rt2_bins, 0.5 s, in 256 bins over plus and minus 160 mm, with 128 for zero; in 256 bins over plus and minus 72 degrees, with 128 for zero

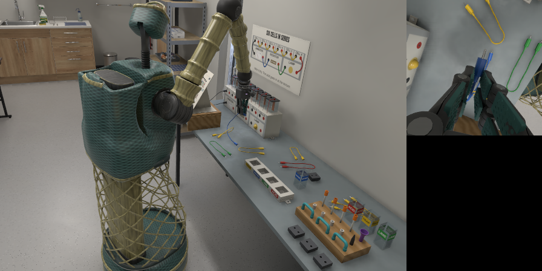R 625 -177 208, -1 -6 -100, -98 20 0, 12. Base. Camera -785 -1295 957, 62 63 -46, 73 -68 5

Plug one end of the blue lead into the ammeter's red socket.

0 128 128 217 129 128 129 255 128 128 128
